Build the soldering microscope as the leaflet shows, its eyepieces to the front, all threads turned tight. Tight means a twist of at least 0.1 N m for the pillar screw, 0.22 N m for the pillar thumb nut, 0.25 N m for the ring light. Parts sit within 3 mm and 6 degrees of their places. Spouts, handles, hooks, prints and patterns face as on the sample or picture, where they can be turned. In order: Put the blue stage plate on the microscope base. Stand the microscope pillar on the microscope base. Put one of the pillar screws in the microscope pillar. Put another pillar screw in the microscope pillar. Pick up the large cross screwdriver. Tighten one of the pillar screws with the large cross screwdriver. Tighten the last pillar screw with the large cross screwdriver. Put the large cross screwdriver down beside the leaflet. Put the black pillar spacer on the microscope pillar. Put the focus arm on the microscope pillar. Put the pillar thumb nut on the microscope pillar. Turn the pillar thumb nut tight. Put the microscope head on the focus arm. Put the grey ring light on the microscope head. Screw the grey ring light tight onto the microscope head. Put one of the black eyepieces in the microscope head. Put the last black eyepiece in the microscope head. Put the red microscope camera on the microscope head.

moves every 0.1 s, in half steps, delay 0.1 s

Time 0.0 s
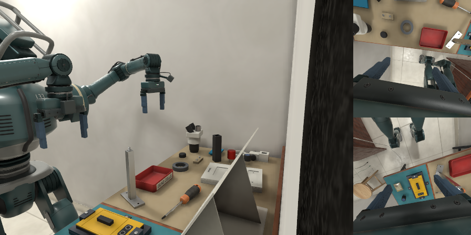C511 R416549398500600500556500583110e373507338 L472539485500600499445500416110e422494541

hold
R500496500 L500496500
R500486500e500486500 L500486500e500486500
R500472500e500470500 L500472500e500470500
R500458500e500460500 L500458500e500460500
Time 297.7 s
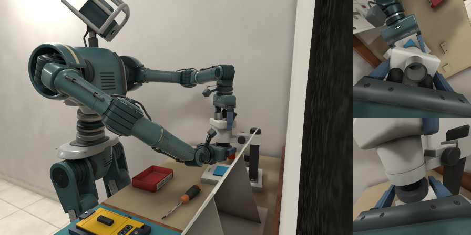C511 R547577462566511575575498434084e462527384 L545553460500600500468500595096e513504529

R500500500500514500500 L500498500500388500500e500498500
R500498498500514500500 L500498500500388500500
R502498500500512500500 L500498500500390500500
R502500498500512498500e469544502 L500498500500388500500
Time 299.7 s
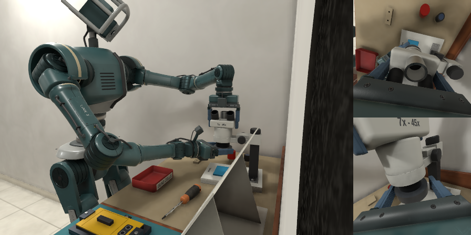C511 R548577460594510534534498406084e446552390 L544553460500600500596500471096e512512527

L500498500500434500500
R500500500 L500498500500476500500
hold
R500498498500500500497
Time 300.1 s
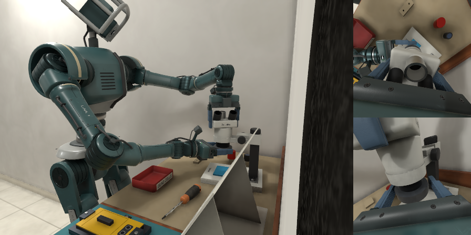C511 R548577460595510530530498405084e446553391 L544553460500600500600500510096e511513527

hold
R500500500
R500500500500500500497
hold
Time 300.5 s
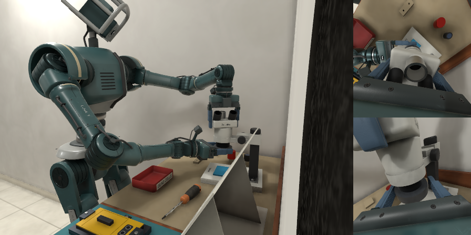C511 R548577460595510530530498405078e446553391 L544553460500600500600500510096e511513527

R500500500500500500497
hold
R500500498500502500497
hold
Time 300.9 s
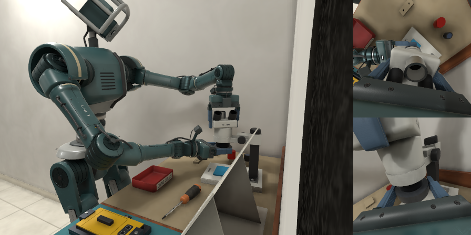C511 R548577461595510530530498405073e446553391 L544553460500600500600500510096e511513527

R501500496500500500497
hold
hold
R501500496500498500497 L500498502500506500500
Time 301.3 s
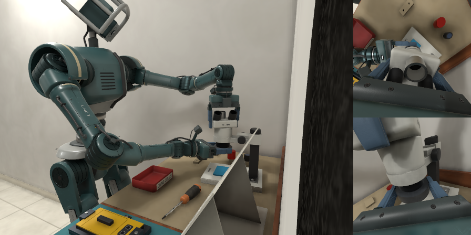C511 R548577461595510530530498405073e446553391 L544553460500600500600500510096e511513527

R500500498500486500500 L500498502500540500500
R500498500500472500500 L500498502500576500500
R500498500500468500500 L500498500500586500500
R498496500500470498500e487504490 L500498500500582500500e504486503
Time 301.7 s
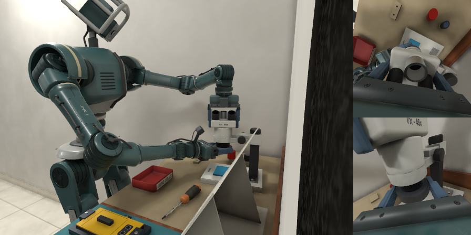C511 R548577461590510543543498410073e446551389 L544553460500600499597500474096e512513527

R498498498500474500500e493500493 L500498500500572500500
R500500498500480500500e514480486 L500498502500562500500
R500500500500482500500e535456477 L500498500500556500500
R500502502500480502500 L500498500502552500500
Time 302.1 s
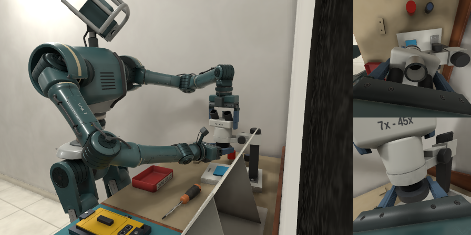C511 R547577462581510558559498419073e446550386 L544553460500600499572499430096e512511528

R500502502500476502500 L500498500502564500500
R498502502498470500500 L500498500500582500500
R498502502498464500500 L500498500500596500500
R497502504498460502497 L500498502500602500500e501488504
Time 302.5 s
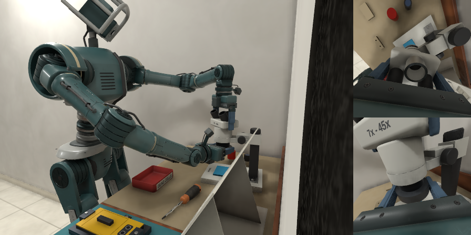C511 R547577462568510573573498432072e458534383 L544553460500600499528499404096e512510528

R498502500498468502500 L500498500500582500500
R497502495498482502497 L502498500502548498500
hold
R497502494500494500497
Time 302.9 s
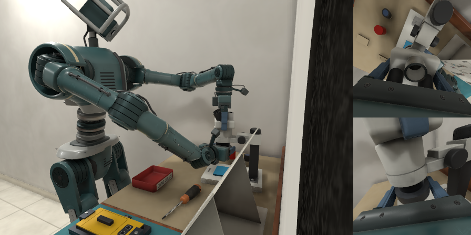C511 R547577463555511583583498444075e465524388 L544553460500600499484499401096e512509528

R499502496500496500497
R499502496498498500497
R499502496498500500497
hold
R499502496498498500497
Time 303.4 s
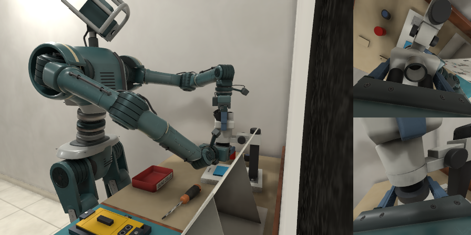C511 R546577463554511583584498446074e466524388 L544553460500600499483499401096e512508528

hold
hold
L500498502500524500500
L500498502500542500500
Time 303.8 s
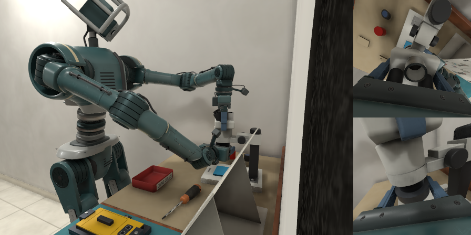C511 R546577463554511584584498446074e466524388 L544553460500600499481499402096e512508528

R501500496500500500497 L500498500500534500500
R500500498500500500497
hold
hold
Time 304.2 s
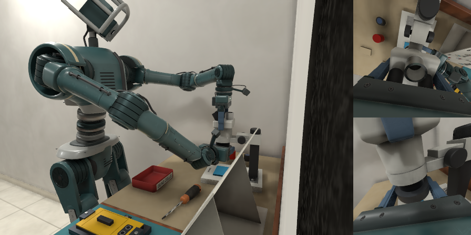C511 R546577463554511583584498445071e466524388 L544553460500600499464499407096e512508528

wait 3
L500496500
hold
hold
L500496500502526500500
L500496500502546500500
L500496500500540500500
R498500498500496500497
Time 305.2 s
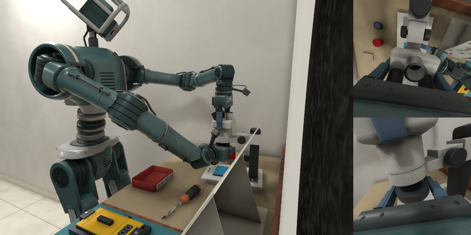C511 R546577463556511582583498444074e465524387 L544553460500600499451499413096e512508528

hold
hold
hold
hold
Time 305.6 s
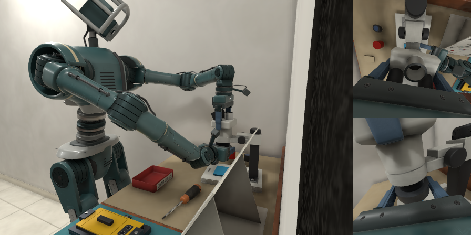C511 R546577463556511582583498444074e465524387 L544553460500600499447499415096e512508528

R498500498500494500516
hold
hold
hold
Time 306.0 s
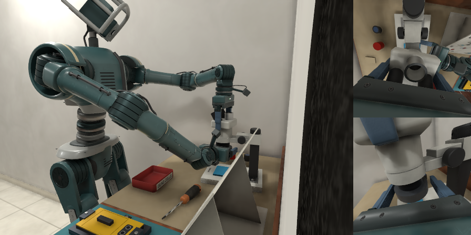C511 R546577462554511583584499445090e466524387 L544553460500600499444499417096e512508528

hold
R500500500 L500496500500500500500
hold
hold
hold
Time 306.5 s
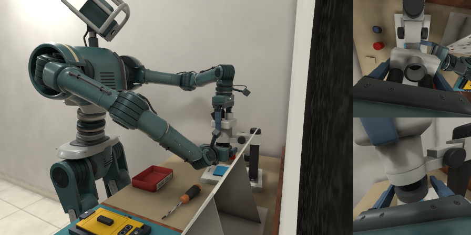C511 R546577462554511584584499446090e466524388 L544553460500600500444499417096e512508528

L500496500500478500500
L500496500500458500500
L500496500500466500500e502492500
hold
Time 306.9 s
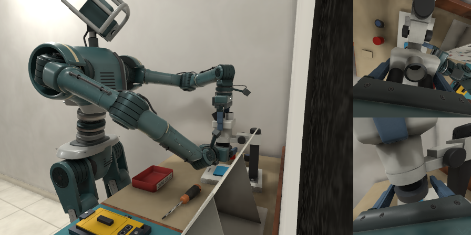C511 R546577462554511584584499446090e466524388 L544553460499600500460499408096e512508528

hold
hold
L500496500500500498514
hold
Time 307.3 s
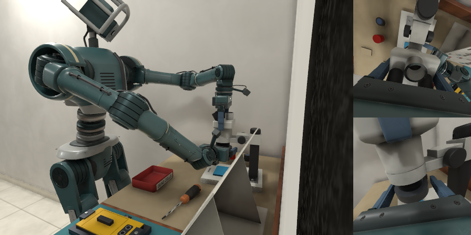C511 R546577462554511584584499446090e466524388 L544553460500600500463499407097e513507528

L500500502500500500500
hold
hold
hold
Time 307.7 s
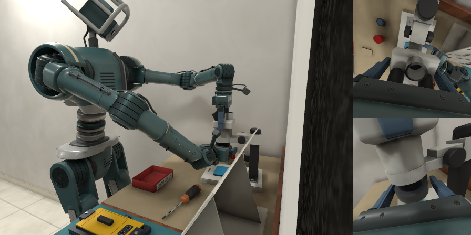C511 R546577462554511584584498446090e466524388 L545552460500600499463499407110e513507528

hold
hold
L500502500
hold
L500502500
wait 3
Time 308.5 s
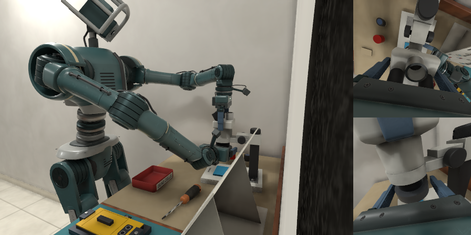C511 R546577462554511584584498446090e466524388 L545553460500600499463500407110e513507528

R487500480 L498484500
R473500458 L498466500
R464498439 L500452498
R458498438 L500448498
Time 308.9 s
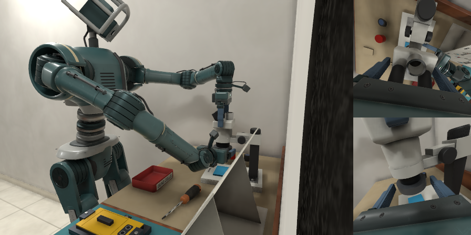C511 R543577456554511583584499446090e464523383 L544548460500600499463500407110e513506528

R444498454 L500444500
R429494476 L501442504500500500460
R410490496 L508438517500498498460e503462506
R400490509498498498500e467502463 L517440535501496496460e501452524
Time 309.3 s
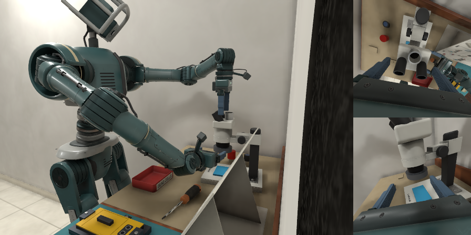C511 R529576448554511583584499446090e456521370 L545536461500600499463499407110e513501527

R407490514e440512453 L531442555501494496500e499456538
R424490512 L541442570499492494500e496454548
R455496506 L546444577499490494460e491452553
L548446577501490492460
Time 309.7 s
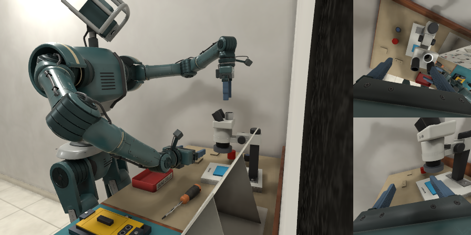C511 R511574450554512583584498446090e443523360 L552523473504600499467501405095e513491535

R500500502 L558456580501490492466
L564464579499490492500
L568474578499490492500
L573486574501490492500
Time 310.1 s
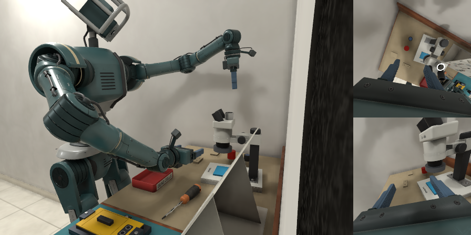C511 R510574451554511584584498446090e442523359 L564514490510599499475502403059e511485543

L577506569501490490500
L575526559499490490500
L557558538499488490500
L537586513498488488500
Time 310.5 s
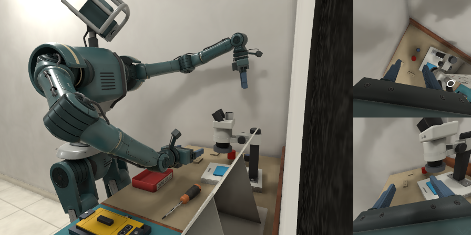C511 R510574451554511584584498446090e442523359 L579516504516599500482503402056e511485544

L515602490498490488500
L501602478497490492500
L494602471499490492500
L492602471499492492500e497544508
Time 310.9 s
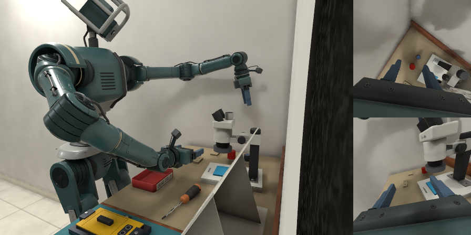C511 R510574451554511584584498446090e442523359 L582538502523597500491502400056e511495547

L492600473497492492500e500540502
L492600473497492494500
L492600473497492494500
L492600473497492492500
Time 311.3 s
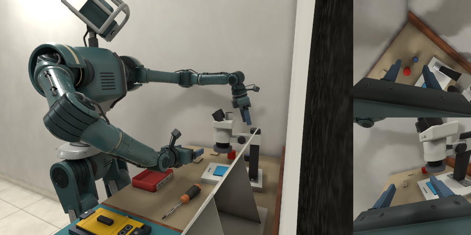C511 R510574451554511584584498446090e442523359 L581559496529596500497501400056e510505548

L494600473497492492500
L495600475499492494500
L500586484499494496500e498534473
L505568493
